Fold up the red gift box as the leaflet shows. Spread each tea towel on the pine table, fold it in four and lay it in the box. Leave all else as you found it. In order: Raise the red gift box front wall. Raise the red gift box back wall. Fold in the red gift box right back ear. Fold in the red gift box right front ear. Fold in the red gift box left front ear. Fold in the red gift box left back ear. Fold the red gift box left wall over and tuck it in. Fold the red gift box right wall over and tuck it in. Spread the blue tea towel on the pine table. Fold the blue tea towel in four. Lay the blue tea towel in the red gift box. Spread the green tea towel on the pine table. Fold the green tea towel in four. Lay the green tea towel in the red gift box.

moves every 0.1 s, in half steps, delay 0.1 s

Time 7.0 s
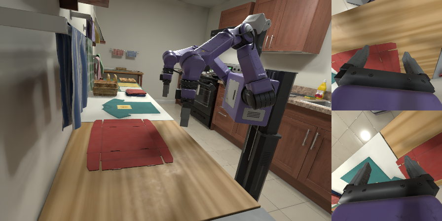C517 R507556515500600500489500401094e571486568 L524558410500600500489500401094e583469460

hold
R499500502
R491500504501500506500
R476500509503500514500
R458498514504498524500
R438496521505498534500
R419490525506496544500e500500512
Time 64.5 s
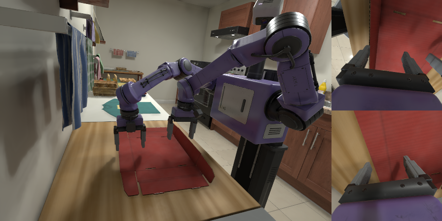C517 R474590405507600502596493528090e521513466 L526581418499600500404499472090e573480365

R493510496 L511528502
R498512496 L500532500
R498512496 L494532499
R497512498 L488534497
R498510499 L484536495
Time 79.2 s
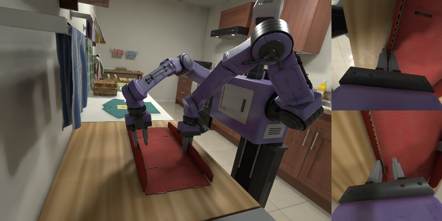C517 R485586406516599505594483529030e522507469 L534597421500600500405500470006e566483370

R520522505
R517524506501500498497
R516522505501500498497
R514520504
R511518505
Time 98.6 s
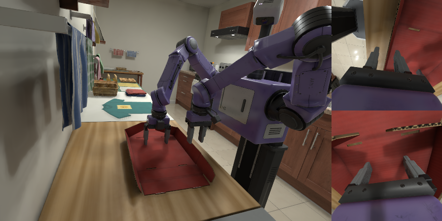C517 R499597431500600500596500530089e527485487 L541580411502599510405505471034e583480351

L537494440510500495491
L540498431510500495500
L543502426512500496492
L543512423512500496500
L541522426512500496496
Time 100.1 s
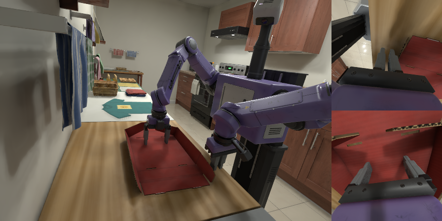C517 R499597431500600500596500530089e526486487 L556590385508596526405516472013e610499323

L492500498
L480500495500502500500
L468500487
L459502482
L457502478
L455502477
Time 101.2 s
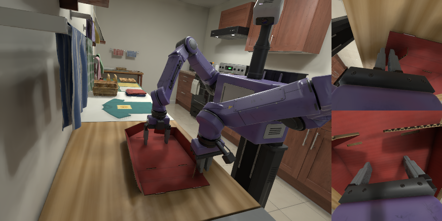C517 R499597431500600500596500530089e526486487 L540590381509596526405516473013e597498327

L440500533
L449500541e444498526
L457500544
L466502545
L475502541
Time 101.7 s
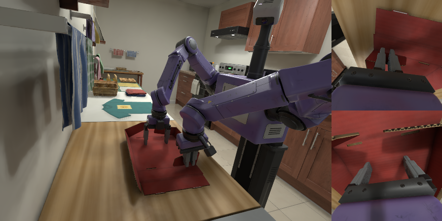C517 R499597431500600500596500530089e526486487 L530590388509596526405516473013e586497333

L481500538
L486500538
L489500540
L493500545
L499500547
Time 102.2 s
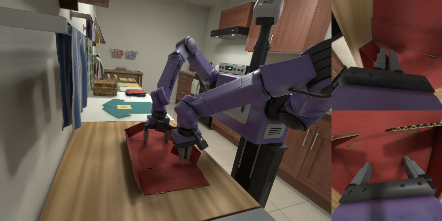C517 R499597431500600500596500530089e526486487 L527590397509596526405516473013e580495338

L507502549
L516502550
L525500551
L526500542
L518500525
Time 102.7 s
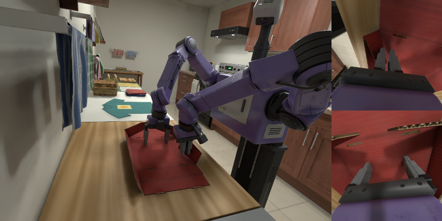C517 R499597431500600500596500530089e526486487 L531590407508596526405515473013e576492343

L500502500
L479500473
L469500451e511522471
L472500436
L482500430
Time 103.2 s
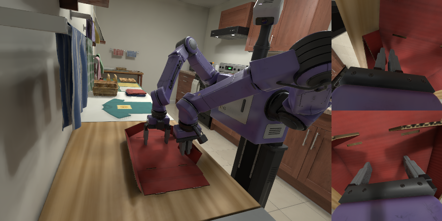C517 R499597431500600500596500530089e526486487 L528590402508596526405516473013e578494340

L495502431
L506502438
L514502443
L520500449
L527500453
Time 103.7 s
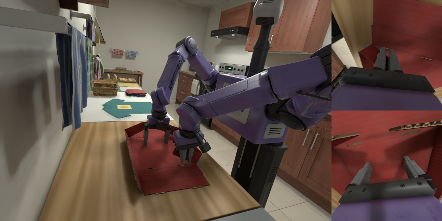C517 R499597431500600500596500530089e526486487 L529590389508596526405516473013e585496333

L525502464
hold
hold
hold
L498500499
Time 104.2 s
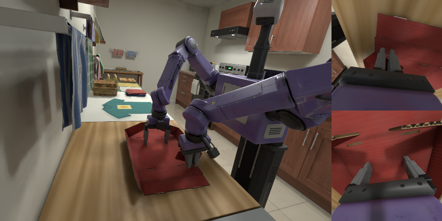C517 R499597431500600500596500530089e526486487 L533590385508596526405516473013e590497331

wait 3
L487492490
L475482480501500503500
L461474471
L450470467500500504500
L438470467500498504500e489506503
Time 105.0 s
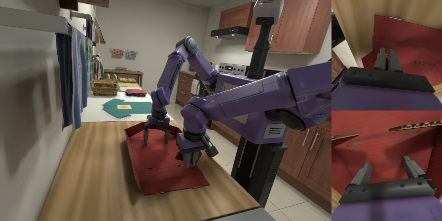C517 R499597431500600500596500530089e526486487 L529587382507596526405515473013e590497331

L430470464499498506500
L422472463499498506500
L415474462500500507500
L408476462500500507500
L405480463500500507500
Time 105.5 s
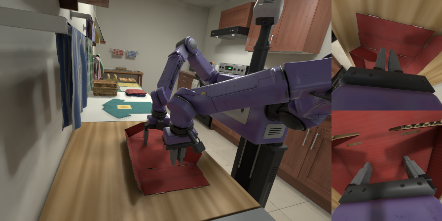C517 R499597431500600500596500530089e526486487 L514581374503597526404511472013e585498333

L403484464500498507500
L403490464498498508500
L403496464498498508500
L403504466498498508500
L407514468500498507500
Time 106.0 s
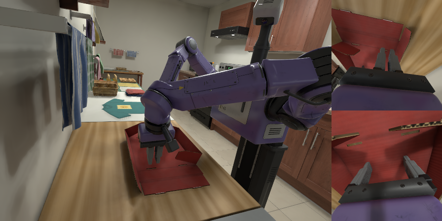C517 R499597431500600500596500530089e526486487 L495578367499597525404506472013e573502339

L415524471500500507500e445550527
L429538478500500507500
L445548483499500506500
L464556490499498506500
L479554492499498506500
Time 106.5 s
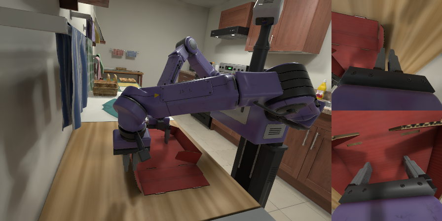C517 R499597431500600500596500530089e526486487 L480584362495597526404502472013e563512344

L490540496
hold
hold
hold
hold
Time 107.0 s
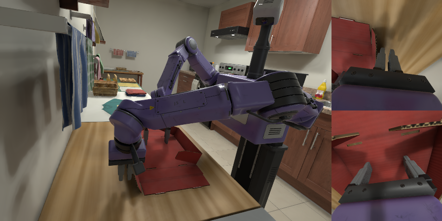C517 R499597431500600500596500530089e526486487 L478590361492597525404500471013e563514344

hold
L508502502
L518502504
L532502506
L542504507
L549504509
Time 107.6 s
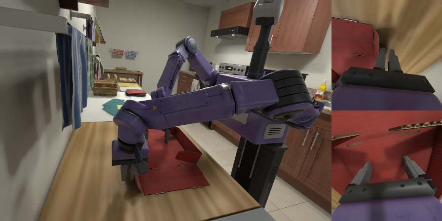C517 R499597431500600500596500530089e526486487 L481590362492597525404500471013e566511341

L550504514
L548502518
L545502523
L539500536e525482487
L537502546
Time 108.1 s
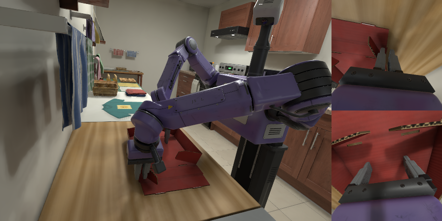C517 R499597431500600500596500530089e526486487 L491590366492597525404499471013e573506337

L527502555
L520502555
L511502554
L503502551
L497502547
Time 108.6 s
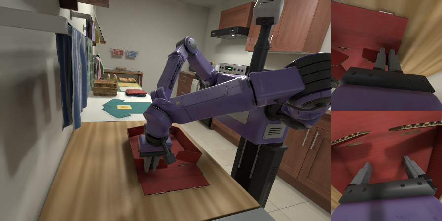C517 R499597431500600500596500530089e526486487 L496590376492597525404500471013e573503339

L493500542
L489500540
L488500539
L480500540
L475500541
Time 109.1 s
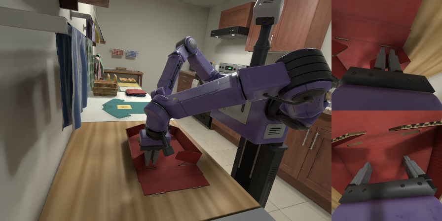C517 R499597431500600500596500530089e526486487 L495590385492597525404500471013e569502343

L466502540
L460502539
L451502531
L448500524
L458502514
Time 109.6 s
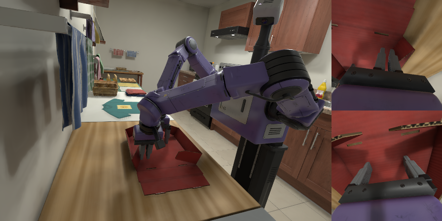C517 R499597431500600500596500530089e526486487 L488590393493597525404500471013e562504350

L480500506
L515500491e513498482
L546500479
L558500463
L557502453
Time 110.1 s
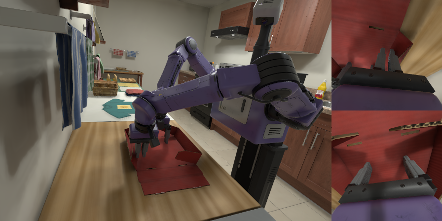C517 R499597431500600500596500530089e526486487 L488590392492597525404500471013e564503347

L541502448
L529502445
L517502445
L510502445
L505502447
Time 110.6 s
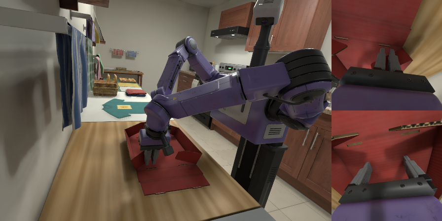C517 R499597431500600500596500530089e526486488 L496590382492596525404500471013e572502340

L498502450
L496502465
hold
hold
L499500497
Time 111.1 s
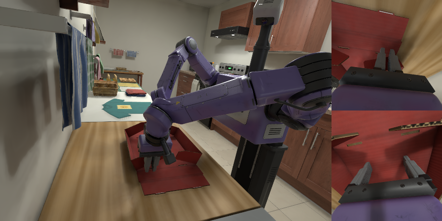C517 R499597431500600500596500530089e526486487 L496590374492596525404500471013e574503338

L498500499
hold
L499500497500496500500
L501498494499490497500
L504496490499482497500
L506494487499478494500
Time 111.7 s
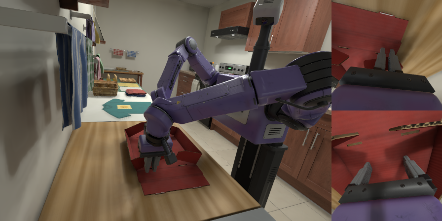C517 R499597431500600500596500530089e526486487 L497589373492597524406500467013e574502338

L507494485499474494500e511488497
L508492484499470494500
L512494481500468493500
L513494480500464493500
L514492481498462492500
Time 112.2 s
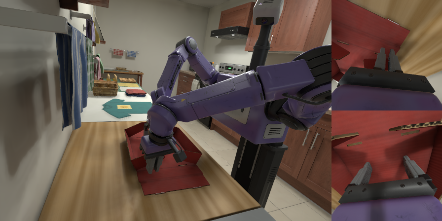C517 R499597431500600500596500530089e526486487 L499588370491597522415504448013e577499337

L516494482498462492500
L518494483498460492500
L520496482498458492500
L525498482498458492500
L527498484498456492500
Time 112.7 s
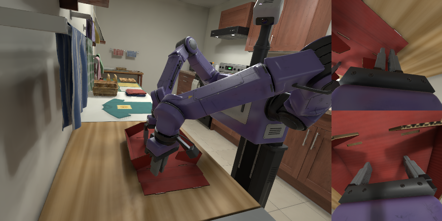C517 R499597431500600500596500530089e526486487 L503586366490598518434507425013e580493339

L527500486498456492509e516476508
L526500488499456490500
L528504489499456490507
L529504492497456489500
L528506493497456489507
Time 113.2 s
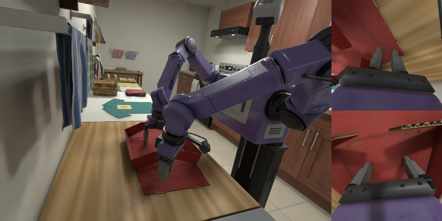C517 R499597431500600500596500530089e526486487 L509586364491599514461509408030e583488341

L528510496496456491500
L525512497498456492508
L526514500498458492500
L522514502498460492507
L520516505498462492500
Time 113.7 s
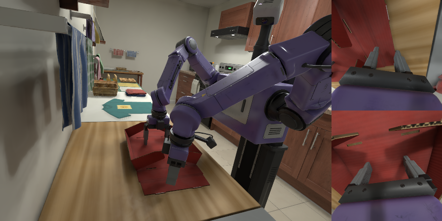C517 R499597431500600500596500530089e526486487 L515589363493599510491509401052e584483346

L516518508500464493507
L513518510500464493500
L511518509500466493508
L508518510499468494500e485496521
L505516510499474494500
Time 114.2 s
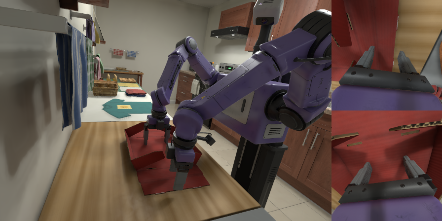C517 R499597431500600500596500530089e526486487 L518592365496600508517508402067e581480352

L504516509499476494500
L500516507499482494500
L500520504499488497500
L497520501
L498520499
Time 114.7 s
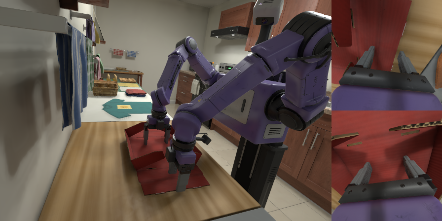C517 R499597431500600500596500530089e526486487 L518595367498600507529507405067e578481355

L498516499
hold
hold
hold
L500506500502500501493
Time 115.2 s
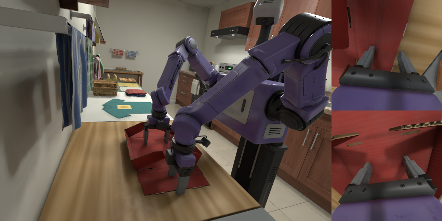C517 R499597431500600500596500530089e526486487 L518597367498600506529507405067e577481355

L502506501
L501506506
L499506509503500499500
L499506513
L498506515
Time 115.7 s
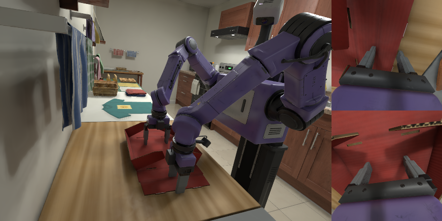C517 R499597431500600500596500530089e526486487 L519597367498600506529507404060e577481355

L496504514
L496502510
L498500508
L498496508
L498492508
L498488508
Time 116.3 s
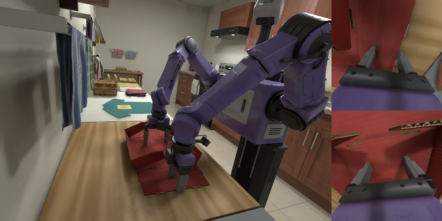C517 R499597431500600500596500530089e526486487 L519597368498600506529507405061e577481356

L496486510
L496484510
L497482512
L496480514
L495480516
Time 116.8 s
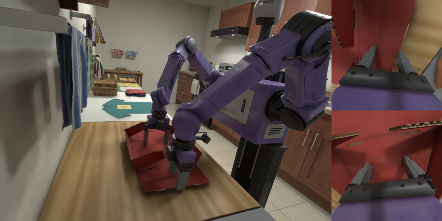C517 R499597431500600500595500530089e526486487 L519594368498600506529507405061e578479356

L494482517
L492482516
L493482519
L492482521
L492484521
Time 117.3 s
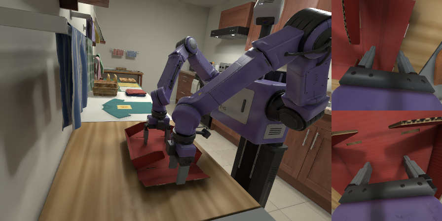C517 R499597431500600500595500530090e526486488 L518590370498600506529507405061e580478357

R496502500 L499504494498500499500
L501508487
hold
hold
hold
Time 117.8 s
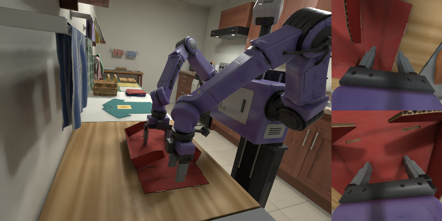C517 R499597431500600500596500530090e526485488 L518590370498600506529506405060e580478358

R501504503 L502502497
R501506503 L504506490502500501500
R501510503 L506512487
R499512502 L507516488
L505520491
L503522495502498501500
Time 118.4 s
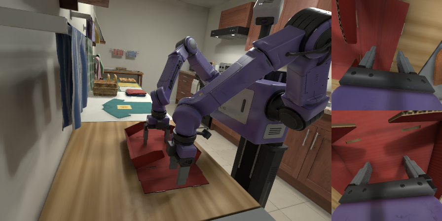C517 R499597431500600500596500530090e526486487 L519591368498600507529507405060e580478356

L500522496
L498522499
L497522501
L498522503
L497516501
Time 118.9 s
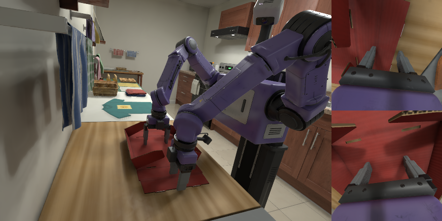C517 R499597431500600500596500530090e526486487 L519596368497600507530508405060e578480355

L497510501
hold
hold
L498504503
L496504507
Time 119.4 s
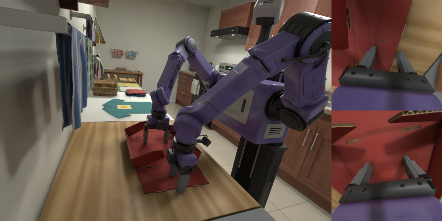C517 R499597431500600500596500530090e526486487 L519597368497600507530508405059e577481356

L495504511
L494504513
L494504513
L494504510
L495502509
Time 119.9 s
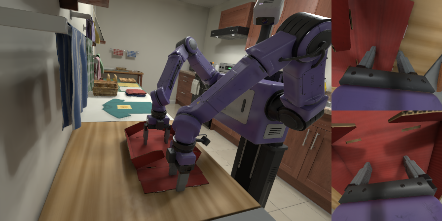C517 R499597431500600500596500530090e526486487 L519597369497600506530507405060e576481357

L496500507
L496498507
L497494505
L497490505
L496488507
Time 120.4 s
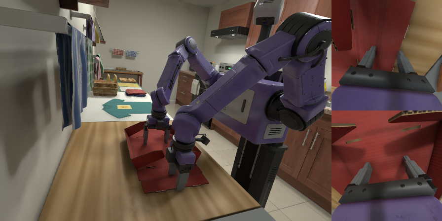C517 R499597431500600500596500530090e526486488 L519596370497600507530507405060e577480357

L496484507
L496482507
L495478509
L495474511
L493472515
